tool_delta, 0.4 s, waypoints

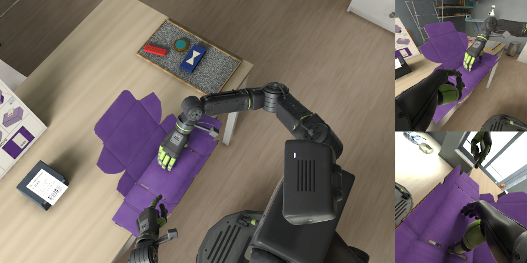R -15 1510 601, -3 100 0, -56 -2 -83, 87, tips 15 -5 124, 21 98 125, 4 98 125, -12 99 122, -27 95 107. L -45 1430 363, 46 83 31, 48 6 -88, 0, tips 32 -78 94, 29 -111 121, 5 -40 64, -10 -38 58, -22 -37 55. Base. Camera 2306, 4 91 42, 100 -4 0

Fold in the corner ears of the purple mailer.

R502498510500501499498t497503500i500500500m500503500r500500500l499503499 L424484438497495509500t501500500i500500500m500500501r500501501l500500501 B500500500
